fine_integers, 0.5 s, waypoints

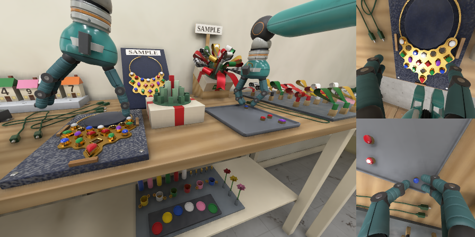R 579 -421 883, 0 0 -100, 89 45 0, 22, tips 0 -20 146, 12 19 147, -12 19 147. L 499 85 932, 0 25 -97, 2 -97 -25, 126, tips 0 75 146, 12 -74 147, -12 -74 147. Base. Head -16 23. Camera 193 -26 1011, 89 -26 -38, -28 -96 0
57923,-42052,88311,16394,26763,13,2207,0,-2010,14575,1151,1900,14690,-1152,1912,14704,49894,8538,93205,-28861,-332,-28,12610,0,7477,14588,1151,-7407,14654,-1151,-7407,14654,0,0,0,-2808,3932

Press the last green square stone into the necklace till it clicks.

57712,-42224,87613,16393,26753,3,2246,0,-2056,14570,1151,1912,14685,-1152,1923,14699,49887,8532,93212,-28861,-331,-29,12610,0,7538,14547,1151,-7409,14653,-1151,-7409,14653,7,-6,-3,-2806,3932
